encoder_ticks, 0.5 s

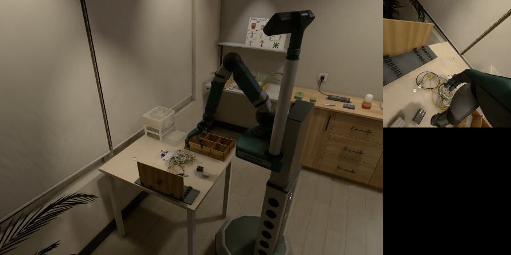R joints -13 32 136 -16 -2, 448 106 208, -15 -6 -99, 95 26 -16, 70, tips 15 5 124, 24 89 126, 6 91 125. Torso joints 756. Base. Camera -329 1239 1151, 50 -70 -51, -82 -58 0
1897,2407,3595,1871,2024,70,15,5,124,24,89,126,6,91,125,756,0,0,2048

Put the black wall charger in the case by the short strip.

1920,2668,3591,1527,1994,67,15,6,124,24,87,126,6,88,125,756,0,0,2048
